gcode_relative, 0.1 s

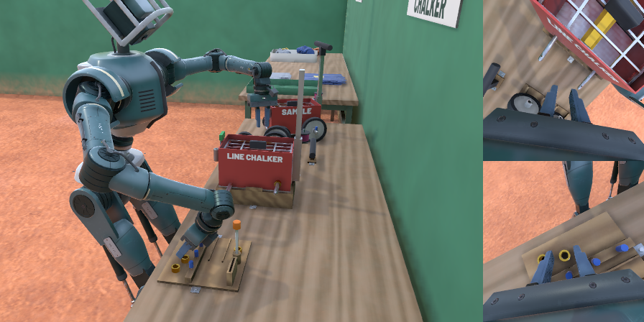R 339 -310 789, -56 12 -82, 19 98 1, 38. L 422 325 972, 5 -9 -100, -87 -50 0, 24. Base. Camera 734 -1207 1459, -23 89 -38, 97 25 0

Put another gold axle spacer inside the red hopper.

T1 G91 G1 X-0.2 Y-0.5 Z-5.6 A0.2 B0.1 C0.1 S38.4
